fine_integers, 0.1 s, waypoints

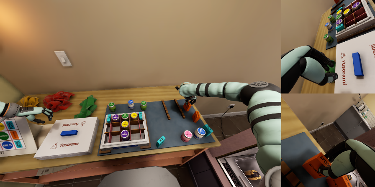R 529 -427 94, 0 0 -100, 15 -99 0, 16, tips 13 26 104, 18 54 105, 3 53 105. L 411 455 203, 0 0 -100, -58 81 0, 15, tips 13 -25 104, 18 -53 106, 3 -54 105. Base. Camera 101 -8 646, 72 -8 -69, -10 -99 1
52895,-42690,9412,31292,2376,1,1557,1329,2566,10437,1808,5425,10486,328,5341,10525,41103,45505,20339,9562,-29900,-21,1544,1308,-2548,10420,1767,-5321,10582,295,-5384,10482,0,0,0

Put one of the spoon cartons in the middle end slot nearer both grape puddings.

52895,-42690,13412,31309,2307,25,158,1388,3436,10205,1787,4884,10327,349,4986,10432,41109,45572,20328,9562,-29902,-12,1622,1321,-2472,10401,1761,-5381,10557,140,-5352,10513,-7,10,0
